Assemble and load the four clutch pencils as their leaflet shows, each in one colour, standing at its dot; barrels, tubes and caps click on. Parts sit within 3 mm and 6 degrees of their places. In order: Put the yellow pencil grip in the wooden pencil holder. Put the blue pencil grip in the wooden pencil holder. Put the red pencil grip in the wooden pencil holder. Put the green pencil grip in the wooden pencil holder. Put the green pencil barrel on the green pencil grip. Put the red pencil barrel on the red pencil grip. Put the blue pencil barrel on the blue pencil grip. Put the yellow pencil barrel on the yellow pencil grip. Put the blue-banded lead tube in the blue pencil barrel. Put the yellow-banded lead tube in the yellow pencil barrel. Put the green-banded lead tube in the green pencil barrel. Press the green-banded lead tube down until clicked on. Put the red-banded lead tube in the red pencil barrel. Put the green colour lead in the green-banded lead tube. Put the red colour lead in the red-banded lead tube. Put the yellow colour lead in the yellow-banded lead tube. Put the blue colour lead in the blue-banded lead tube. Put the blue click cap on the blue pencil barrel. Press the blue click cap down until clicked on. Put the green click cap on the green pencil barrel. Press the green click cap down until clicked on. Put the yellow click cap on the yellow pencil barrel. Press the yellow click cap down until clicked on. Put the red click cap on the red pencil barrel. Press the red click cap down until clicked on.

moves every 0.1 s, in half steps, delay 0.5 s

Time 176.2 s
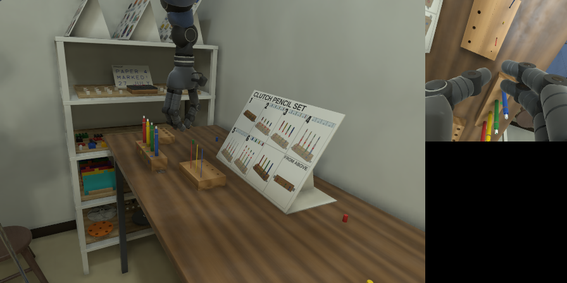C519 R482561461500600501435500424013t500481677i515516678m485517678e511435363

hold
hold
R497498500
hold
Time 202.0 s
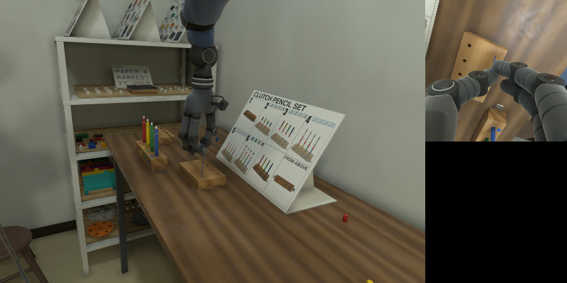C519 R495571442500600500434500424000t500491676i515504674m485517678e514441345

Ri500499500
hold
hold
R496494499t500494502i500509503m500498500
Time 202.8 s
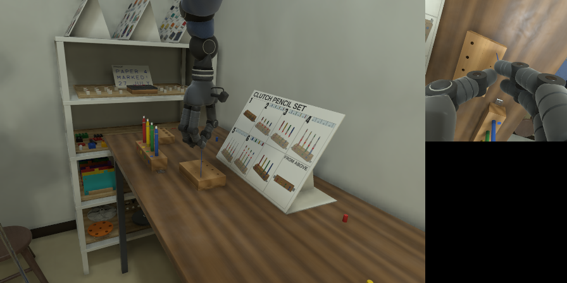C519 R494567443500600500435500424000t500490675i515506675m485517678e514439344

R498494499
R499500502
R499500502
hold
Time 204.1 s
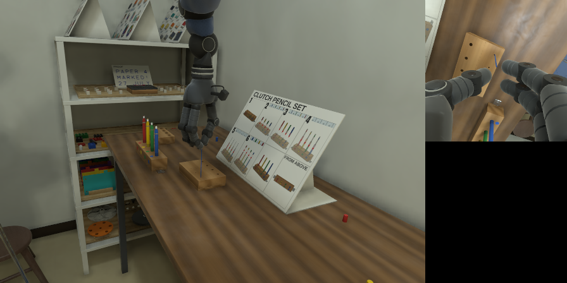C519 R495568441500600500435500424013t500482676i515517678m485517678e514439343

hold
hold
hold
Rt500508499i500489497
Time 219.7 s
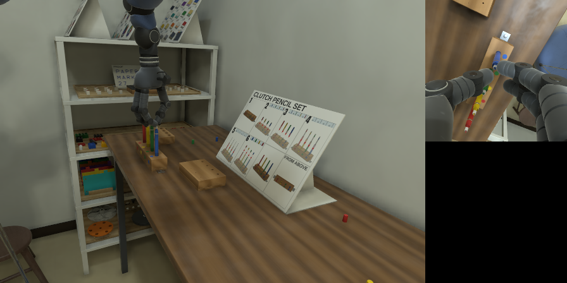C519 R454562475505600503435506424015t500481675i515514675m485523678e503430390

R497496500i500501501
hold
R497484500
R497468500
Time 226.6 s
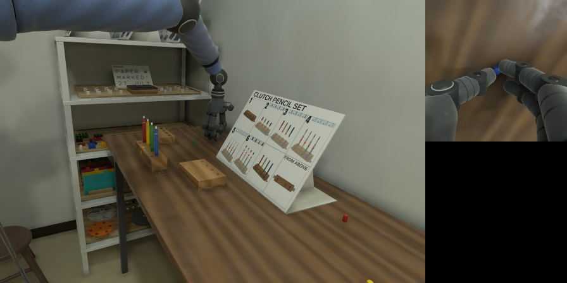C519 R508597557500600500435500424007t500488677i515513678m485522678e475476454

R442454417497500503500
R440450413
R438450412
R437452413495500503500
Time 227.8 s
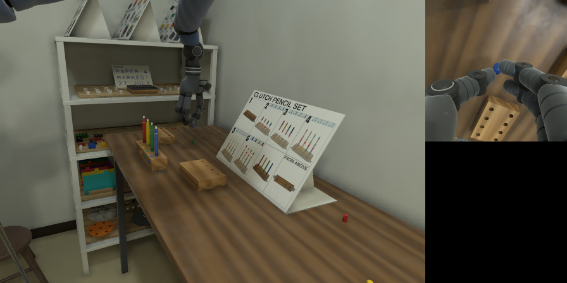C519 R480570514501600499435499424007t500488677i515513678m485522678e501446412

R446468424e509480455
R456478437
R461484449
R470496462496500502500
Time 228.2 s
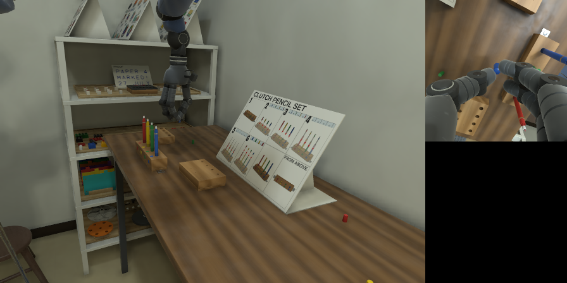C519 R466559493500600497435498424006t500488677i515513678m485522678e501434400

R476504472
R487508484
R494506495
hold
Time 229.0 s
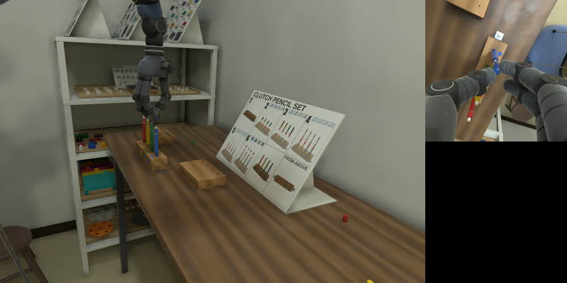C519 R455555475499600495435495424006t500488677i515512678m485522678e504431390

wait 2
R497508503500500497500
R496520505
R496522505498500496500
R497518503
R496512502
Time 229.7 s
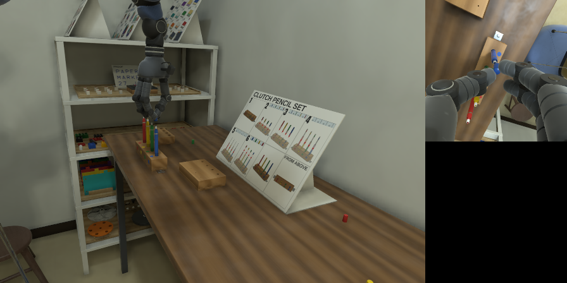C519 R455555475499600494435495424006t500488677i515512678m485522678e504431390

R496508499501500498500
R496506499
R497506500
Re499502502
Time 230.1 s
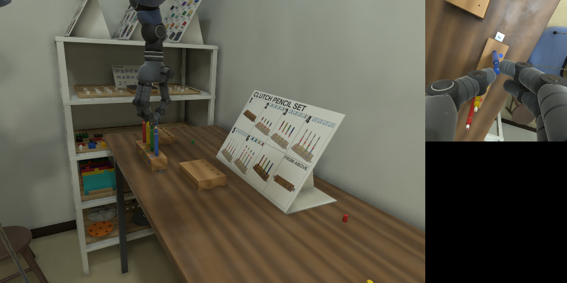C519 R455560476501600494435496424006t500488677i515512678m485522678e503433394

hold
hold
hold
R497500500t500500499i500500501
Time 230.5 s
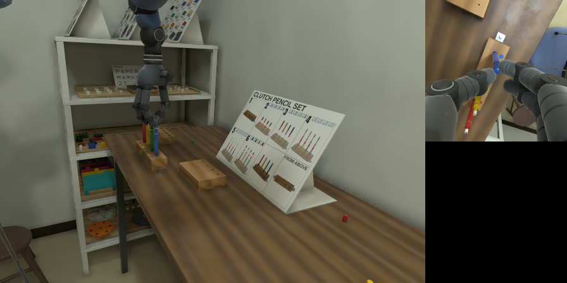C519 R455562476501600494435496424006t500488677i515512678m485522678e504434394

R497502500t500500499i500500501
R497504500t500499500i500501500m500501500
R499502502t500498500i500501499m500503500
R502494504502500501500t500497500i500503499m500504500
R504486508504500501500t500496500i500504499m500505500
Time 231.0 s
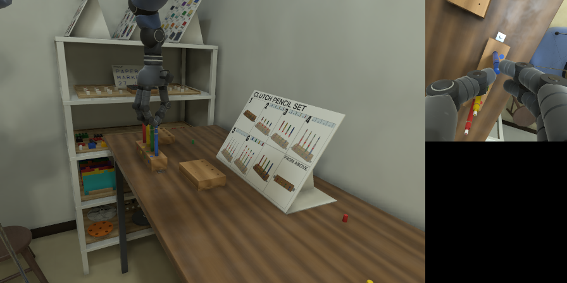C519 R455562476502600494435497424007t500488677i515513678m485522678e503434395

R508478512506500499500t500485500i500512500m500511500
R508474515506500500500t500478500i500519500m500518500
R507472516506500502500t500473499i500524500m500524500
R507476514506500502500t500480499i500521500m500519500
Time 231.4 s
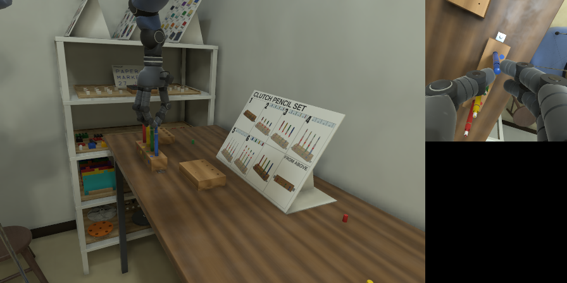C519 R455563477501600494435496424011t500486677i515515678m485524678e504434394

R504488508i500513500m500510500
R499498504t500495500m500501500
R496502502m500496500
Rm500495500
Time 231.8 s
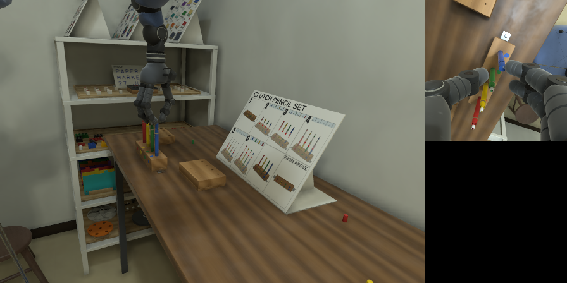C519 R457559479501600498435499424042t500469677i515529678m485537678e504433391

hold
hold
R505498509
R513500522
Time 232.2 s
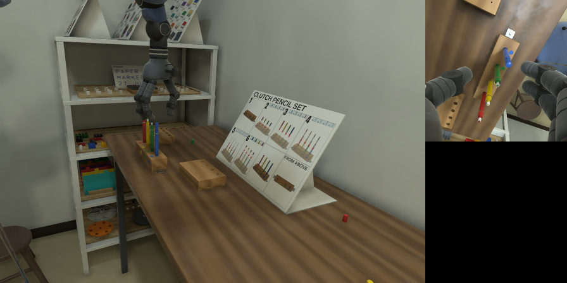C519 R458557481500600500435500424072t500453677i515545678m485550678e505433390

R515500528
R512502526e496502515
R507504516501500498500
R500508506
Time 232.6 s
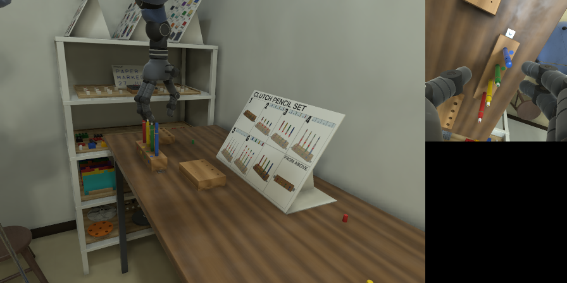C519 R458557481500600500435500424070t500453677i515545678m485546678e505433390

R497508497
R497506495
R495508496
R495512496i500502501
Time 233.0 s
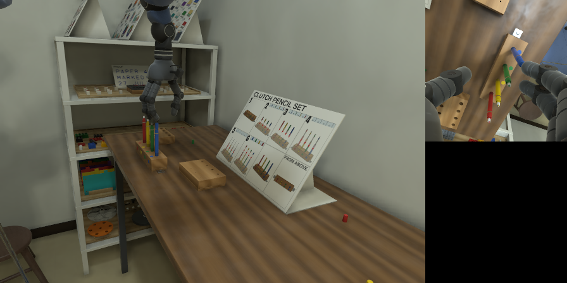C519 R461558486500600500435500424070t500453677i515545678m485546678e504433393

hold
Ri500504502
R497508500
Ri500505502
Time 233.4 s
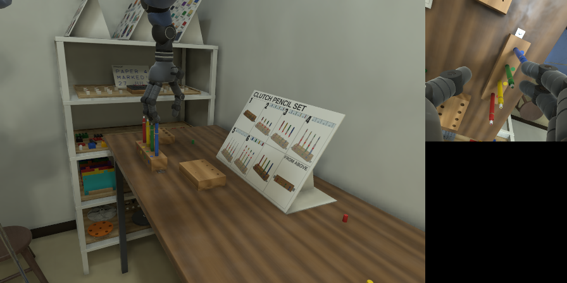C519 R461559486500600500435500424070t500453677i515544677m485546678e504434393

hold
R498500499i500506503
R498494499i500506503
R496488499i500506502
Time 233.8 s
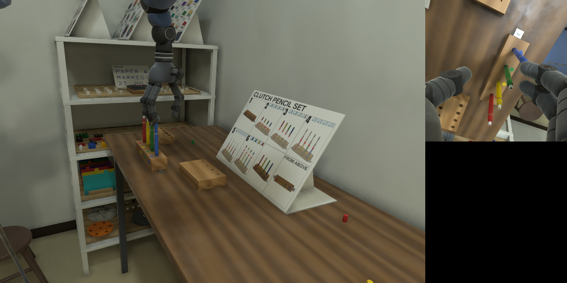C519 R461559485500600499435499424069t500453677i515543677m485546678e504434394

R494484498
R491484489i500500499
R486486483i500497499
R482492477i500496499
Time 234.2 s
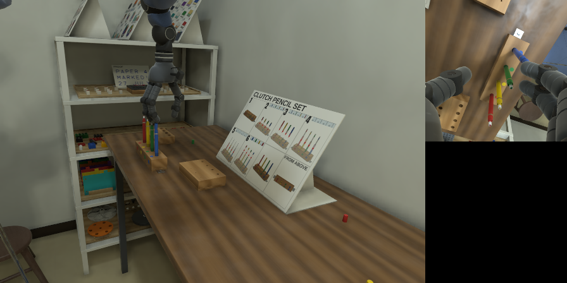C519 R461559486500600499435499424070t500453677i515545678m485546678e504434393

R482498477
R489502485
R494504495
hold
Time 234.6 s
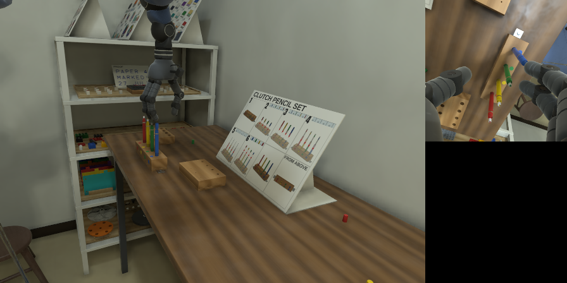C519 R460557484500600500435500424072t500453677i515549679m485546678e504433391

hold
hold
hold
R505498512
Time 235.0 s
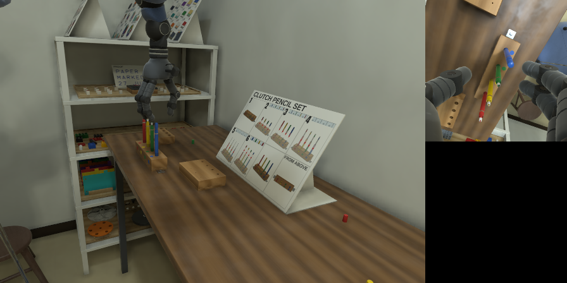C519 R458557480500600501435501424071t500453677i515546678m485546678e505433389

R512500526e496502517
R514506530
R509508523
R504510511
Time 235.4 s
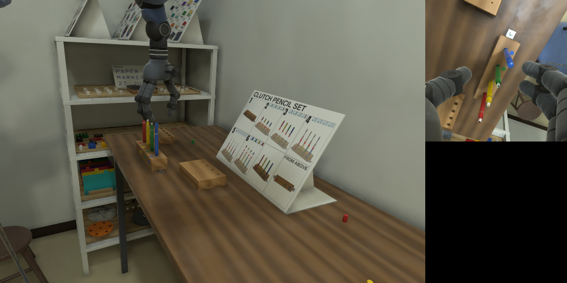C519 R458557480500600500435500424071t500453677i515546678m485546678e505433389

R499508502500500500500
R495508496
R495512496
Ri500502501
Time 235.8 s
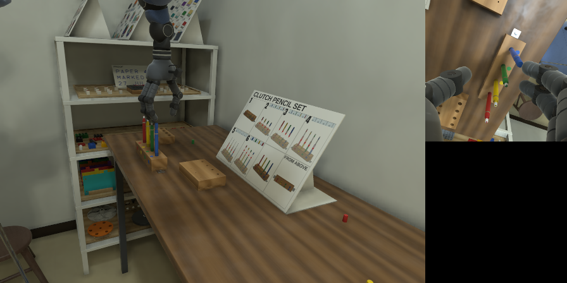C519 R461558485500600500435500424071t500453677i515546678m485546678e504434393

hold
hold
R497500500t500508500i500492501m500491500
R497494500t500512500i500489501m500488500
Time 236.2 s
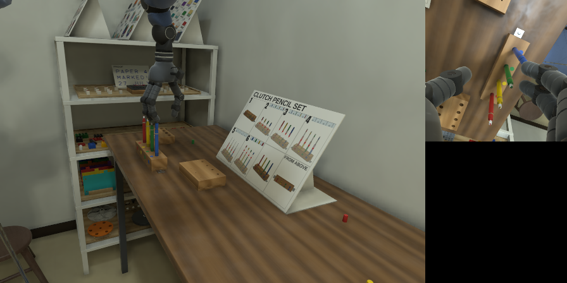C519 R461559485499600499435499424070t500453677i515544678m485546678e504435394

R496486499t500512500i500489501m500488500
R497480500t500512500i500488500m500487500
R501476508t500512500i500488500m500487500
R505480519t500503499i500498499m500497499
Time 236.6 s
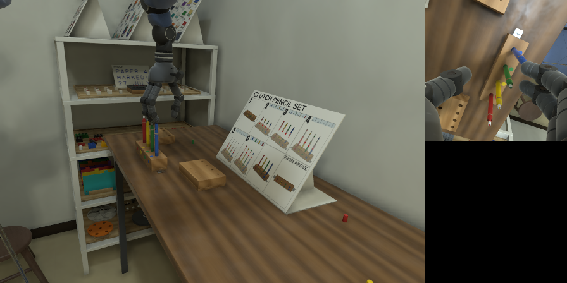C519 R461559486499600499435498424069t500453677i515544677m485546678e504435394

R509500536t500512497i500491498m500491498
R514520548t500502500i500499500m500499500e491514539
R520536564t500511497i500491498m500491498
R525542573t500499502i500500501m500499501
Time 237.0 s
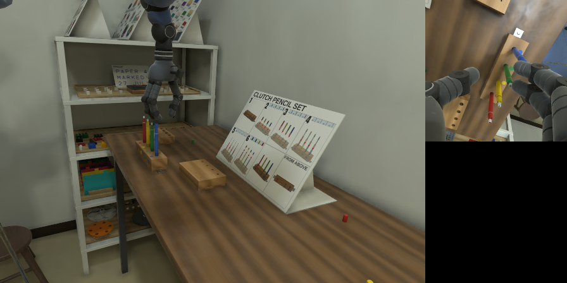C519 R461557486500600500435500424040t500468677i515530678m485531679e504433393

R528548581t500504499i500497499m500496499
R529550584t500512496i500491498m500490497
R530550585t500501500i500499500m500498500
R530552585t500495502i500502501m500503501e474542575
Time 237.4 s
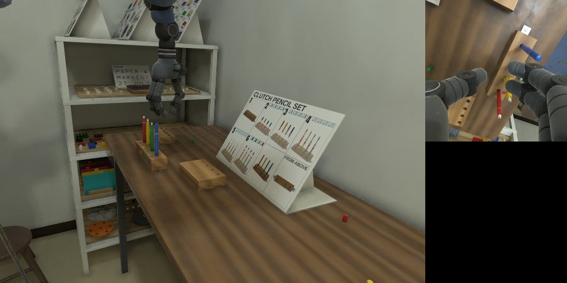C519 R464558494499600500435499424025t500477675i515524677m485524678e501435401

R530552585i500505502e470544577
R530548585503500497500
R528546578
R525540570503500497500m500501501
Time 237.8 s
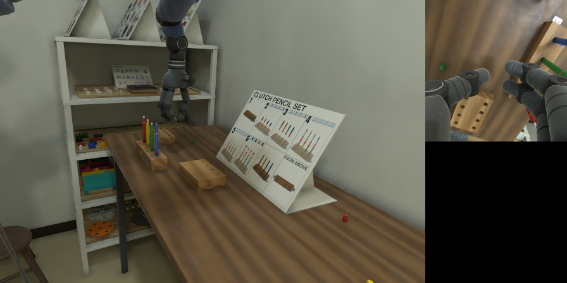C519 R470569511499600499435499424009t500485673i515517676m485516676e498444415

R519534558
R514528548
R510528535
R508526525
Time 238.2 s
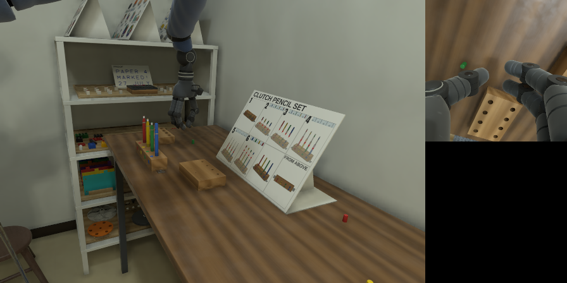C519 R477581531499600499435498424022t500477676i515521678m485521677e492453430

R504518514
R499510504
hold
hold
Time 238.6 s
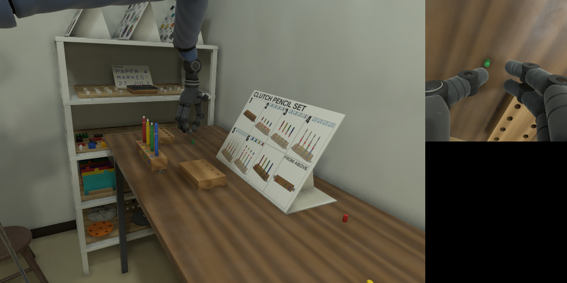C519 R481588541499600499435499424022t500477676i515521678m485522678e487460439

hold
R497510500
R497522500
R497528500
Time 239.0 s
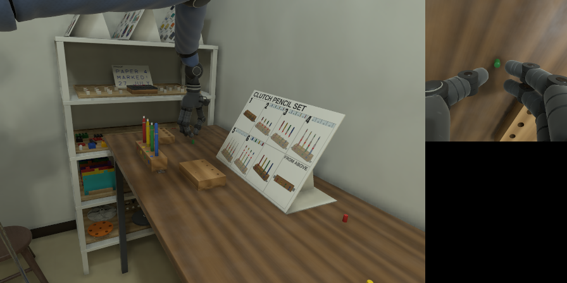C519 R482592543500600500435500424022t500477676i515521678m485522678e486462441

R497524500
R496518499
R496510499
R497504500
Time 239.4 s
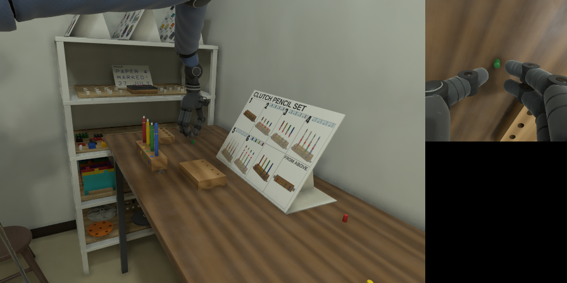C519 R482593543500600500435500424022t500477676i515521678m485522678e486464441

hold
hold
hold
Rt500511500i500491500
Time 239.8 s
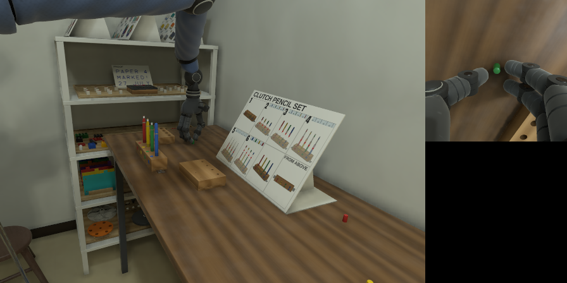C519 R481598543500600500435500424022t500477676i515521678m485522678e486467442

hold
hold
Ri500497500
Rt500502500i500497500
Rt500503500i500496500
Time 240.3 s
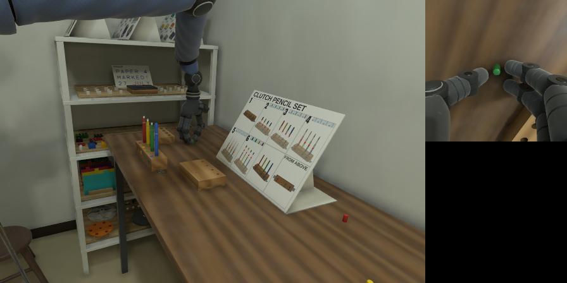C519 R482599543500600500435500424020t500479676i515520678m485522678e486467442

Ri500495500
Rt500504500i500494499
Rt500504499i500494498
Rt500504498i500494497
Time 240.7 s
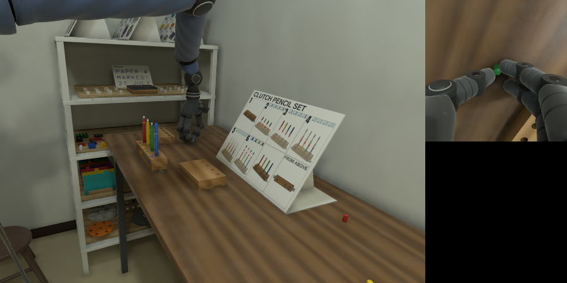C519 R482599543500600500435500424009t500487677i515514678m485522678e486467442

hold
hold
hold
hold
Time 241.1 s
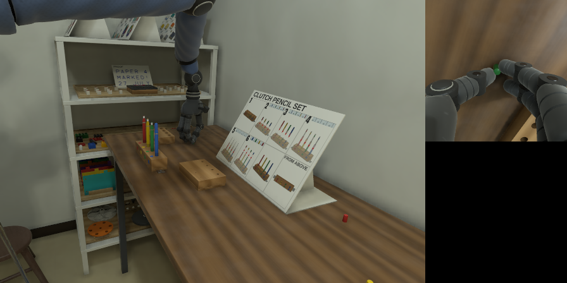C519 R481598543500600500435500424007t500488678i515513679m485522678e486467442

R498484499
R497472497
R492458491
R484454479e502466488
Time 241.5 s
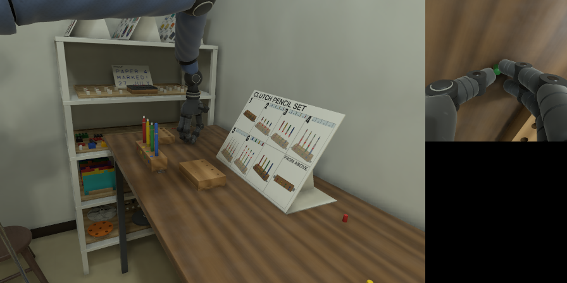C519 R482599543500600500435500424007t500488677i515512678m485522678e486467442

R474446460497500500500e509460476
R465442445e517458464
R459438434497500500500
R454434427
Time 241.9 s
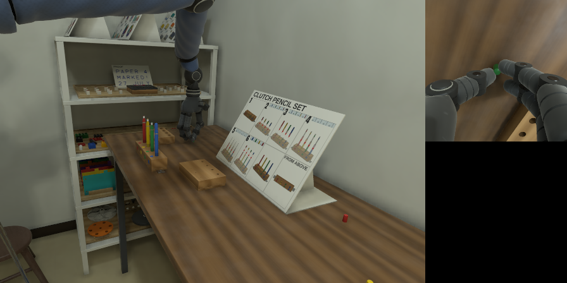C519 R481594542500600500435500424007t500488677i515512678m485522678e487464440

R451432425496500502500
R452432423495500503500
R452432423e514452449
R451432425496500502500
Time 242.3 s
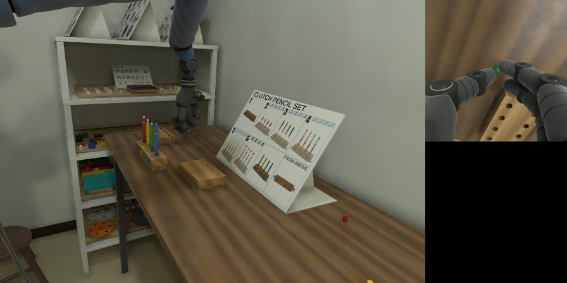C519 R474581530501600499435500424007t500488677i515512678m485522678e491453432

R451436422496500502500
R449440421495500503500
R452452423
R455462429e506474461
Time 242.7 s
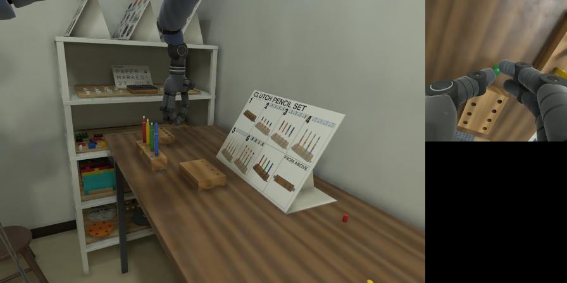C519 R466569516500600498435499424007t500488677i515512678m485522678e495443419

R461474441494500500500
R466482453
R473496464496500502500
R481506473
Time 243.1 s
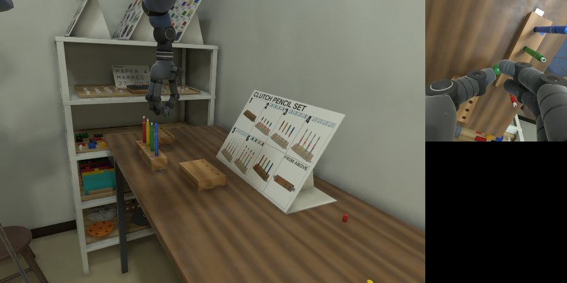C519 R456557499500600497435497424007t500488677i515512678m485522678e498434408

R490508484
R494506495
hold
hold
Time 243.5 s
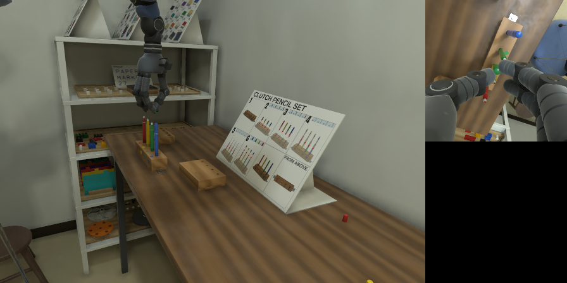C519 R450553489500600495435496424007t500488677i515512678m485522678e499431402

R497498500
hold
R498500499
R499510502498500499500
